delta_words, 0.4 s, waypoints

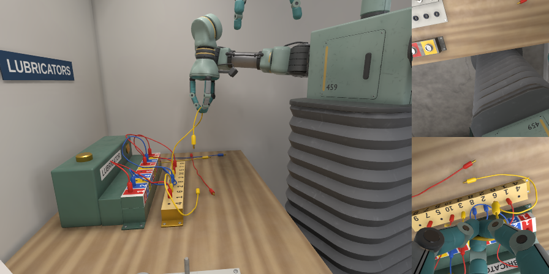R -12 85 754, -8 99 -9, -66 -12 -74, 0, tips 0 -8 147, 4 1 147, -6 0 148. L 116 -134 556, 0 100 0, -40 0 91, 142, tips 0 82 147, 71 -41 147, -71 -41 147. Base. Camera 384, -1 23 97, 100 3 0

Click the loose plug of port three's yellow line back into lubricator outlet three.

R right 50 down 40 near 30 tipaway 2 ccw 17 tipright 1 open 55t500533474i462479457m541479456 L near 1 tipaway 0 B500500500
